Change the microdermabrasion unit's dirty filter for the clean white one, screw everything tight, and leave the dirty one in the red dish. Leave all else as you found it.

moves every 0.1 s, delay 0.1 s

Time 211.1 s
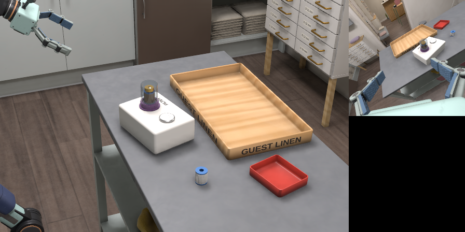C532 R421674645582555517511515402138e336598559

hold
B503497500
B512491500
B523482500
B532475500
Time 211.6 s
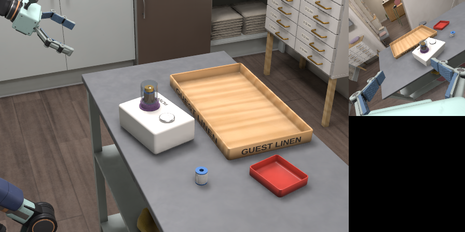C532 R425674643582555517511515402138e338598558

B537472500
B536473500
B530477500
B521484500
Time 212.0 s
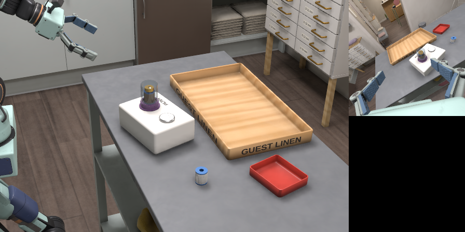C532 R444674635582555517511515402138e356598550

B510492500
hold
hold
hold
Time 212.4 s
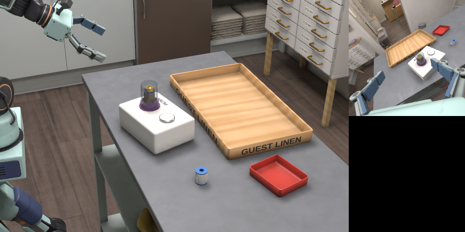C532 R448674633582555517511515402138e362598547

hold
hold
R507500498511507504500
R514501495522516508500
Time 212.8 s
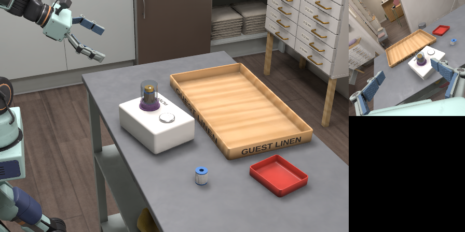C532 R448674633582555517509517402138e362598547

R514501495531523511500
R511501497536527513500
R509500497538529513500
R509500497538531514500
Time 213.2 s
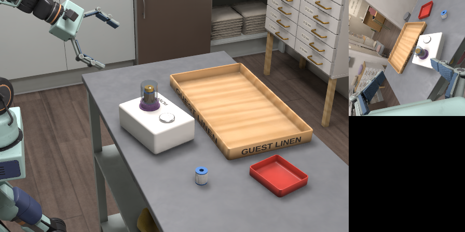C532 R454674631577561517470559425138e360598549

R508501497537532514500
R509501497536533514500
R509501497535534514500
R509501497535534513500e501498506
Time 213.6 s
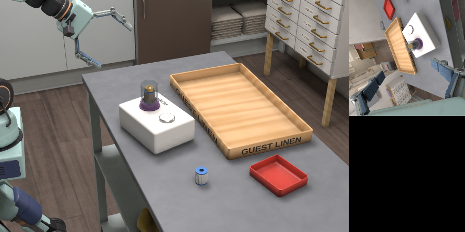C532 R458674630572568517433573491138e359598552

R508501497534535513500
R508500497533535513500
R509501497532536513500
R509501497531536513500
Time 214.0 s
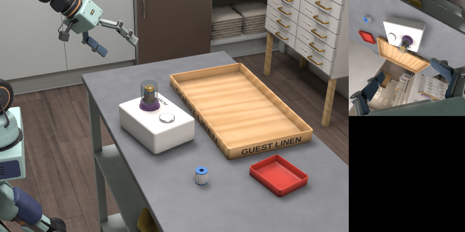C532 R462675629566573517435545562138e359597555

R509500497531538514500
R508500497530538514500
R509501497529538513500
R509501497528539513500e508497510
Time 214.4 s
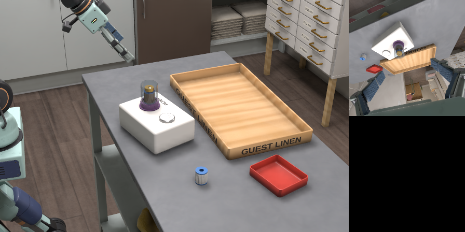C532 R466675627558580517487489598138e360595562

R509501497527541513500e511497507
R509500497526541513500e512498507
R509500497525541513500e511498507
R509501497525542513500e512498507
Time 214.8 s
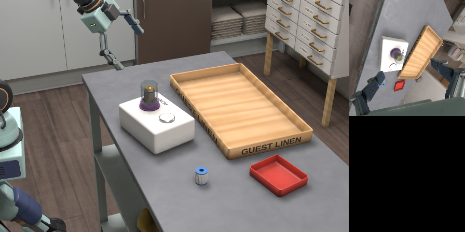C532 R470675626551584516550456575138e365594565

R509501497524543513500e512498507
R508500497523543513500e512499507
R508500497522543513500e512499508
R509501497521544513500e513499508
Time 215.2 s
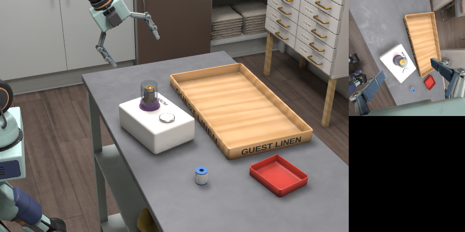C532 R473675625545588516586453519138e369593568

R510501497520545513500e515499508
R511500497518544513500e515500509
R512500496514536510500
R513501495510526507500
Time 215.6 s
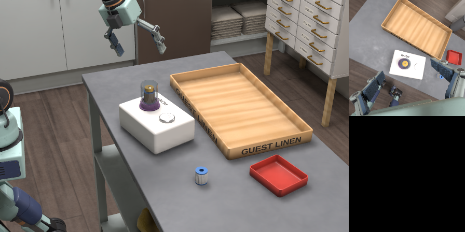C532 R478676623537592515582476449138e376593572

R509500496506515503500
hold
hold
R499500500499499500500
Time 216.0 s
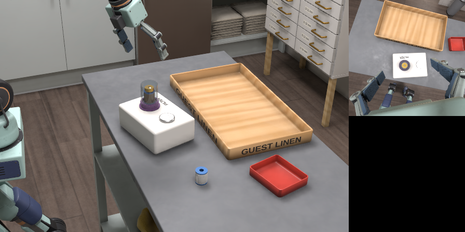C532 R481676622535592516572484433138e379593575

hold
hold
R501508501500506505460
R502517502500512510460
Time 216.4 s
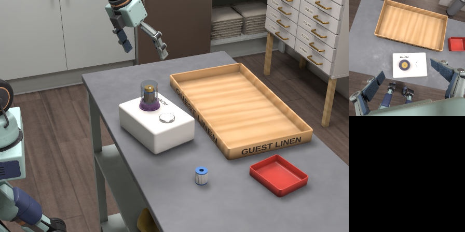C532 R481676622534593515572484432138e379593575

R504521503500515513460
R503518502499517513460
R501517501498517513464
R501518501497518514500
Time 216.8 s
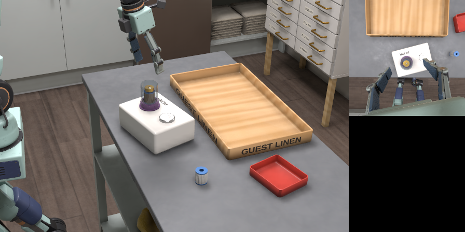C532 R482684623519598508556496417095e388595585

R502520501497518513500e523513541
R501521501496517511500e517517552
R500525504497510506500e510516542
R501530501499504502500
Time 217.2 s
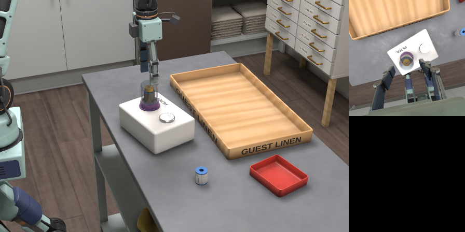C532 R483695624500600500532500405080e400602606

R501528498
R500520500
R500512501
hold
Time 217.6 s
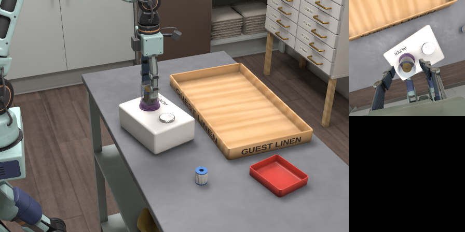C532 R483704624500600500532500405080e402604609

hold
hold
R500500500500500500460
R500500500500500500460
R500500499500500500460
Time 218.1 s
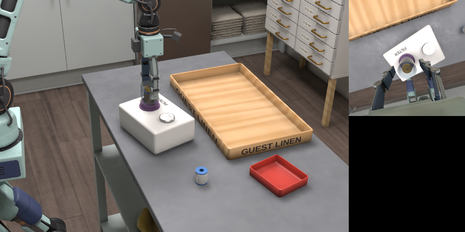C532 R483705624500600500532500405080e402604609

R500499499500500500460
R500500500500500500460
R500500499500500500490
R500500499500500500490
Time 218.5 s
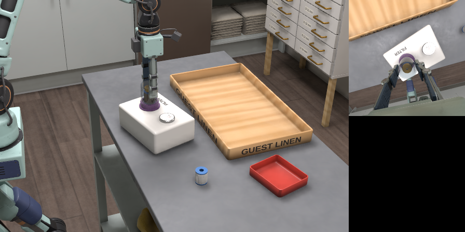C532 R483705624500600500532500405051e402604609

R500500499499500500490
R500500500500496500500
R500500500500477500500
R500500500500455500500
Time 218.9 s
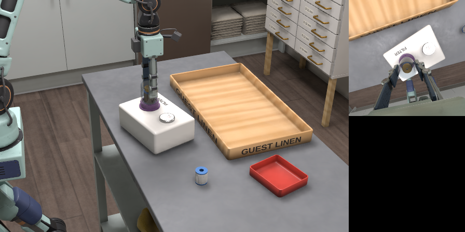C532 R483705624500600500537500407051e402604608

R499500500500445500500
R499500500500444501500
R499500500500445501500
R499500500500445501500
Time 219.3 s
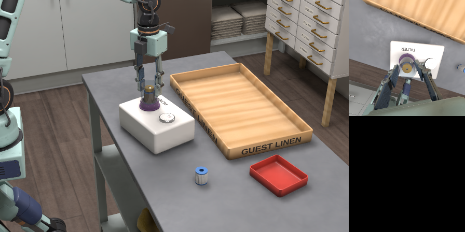C532 R483705624500600500593500462051e403603603

R499500499501444501500
R500500499501445501500
R500500499500445501500
R500500499500445501500
